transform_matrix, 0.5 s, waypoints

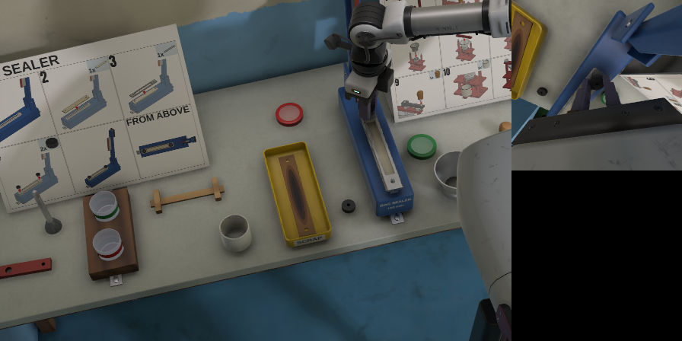R 745 161 96, 1 0 -100, 77 -63 1, 24. Camera -313 453 1384, 60 -3 -80, -19 -98 -10
matrix: 0.634 0.774 0.009 0.745 0.774 -0.634 0.002 0.161 0.007 0.006 -1.000 0.096; gripper: 0.024

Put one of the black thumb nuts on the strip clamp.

matrix: 0.751 0.661 0.001 0.744 0.661 -0.751 0.004 0.161 0.004 -0.002 -1.000 0.095; gripper: 0.038
